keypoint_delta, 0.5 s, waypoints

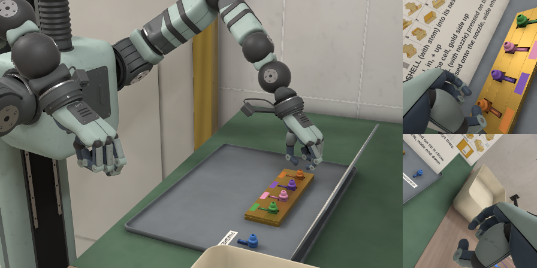R -157 374 788, 1 100 0, 83 -1 -55, 10, tips 14 23 90, 14 56 92, 6 36 62, -8 34 55. L 207 508 1097, 0 100 0, -66 0 75, 11, tips 14 -23 92, 15 -57 91, 5 -36 61, -8 -34 55. Base. Camera 549, 0 36 93, 100 1 0

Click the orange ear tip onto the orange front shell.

R500499499493500505507500496t499493501i499507500m500500499r500500500 L496488512492500507509501493t499509500i499492500m500500501r500500501 B500500500
